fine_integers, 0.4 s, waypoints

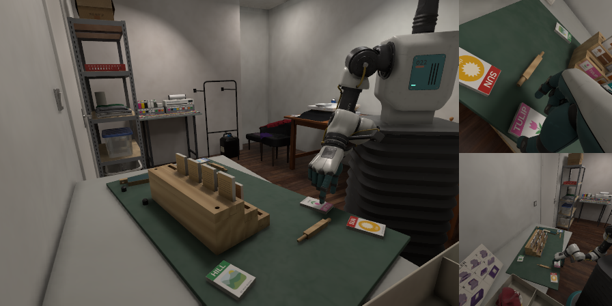R 350 -306 62, 1 -1 -100, 88 -47 1, 43, tips 15 7 124, 15 86 126, 6 44 74, -10 40 66, -21 39 59. Base. Camera 1031 -403 387, -92 -27 -29, -27 96 -4
34972,-30624,6183,26796,16141,84,4286,1456,697,12427,1482,8609,12553,622,4358,7406,-974,3997,6626,-2115,3946,5912,0,0,0

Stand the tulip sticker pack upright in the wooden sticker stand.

34001,-32484,6751,26798,16139,81,4304,1452,709,12428,1477,8605,12555,624,4369,7344,-979,3988,6624,-2090,3950,5919,-11,-11,0
